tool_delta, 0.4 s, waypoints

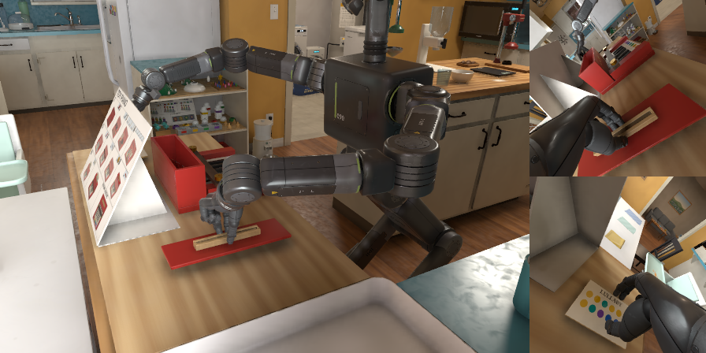R -458 491 1343, 0 100 0, -89 0 -45, 45, tips 15 17 124, 23 77 125, 7 77 125, -10 40 66, -22 39 60. L -78 499 778, -4 100 8, 44 9 -89, 17, tips 15 -30 126, 22 -62 128, 3 -62 128, -10 -40 66, -22 -39 59. Base. Camera 1416, 0 42 91, 100 -1 0

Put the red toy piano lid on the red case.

R499499500500500499550t500474499i500526500m500526500r500500500l500500500 L488438423500498471485t499482495i499509498m501512496r500500500l500500500 B500500500
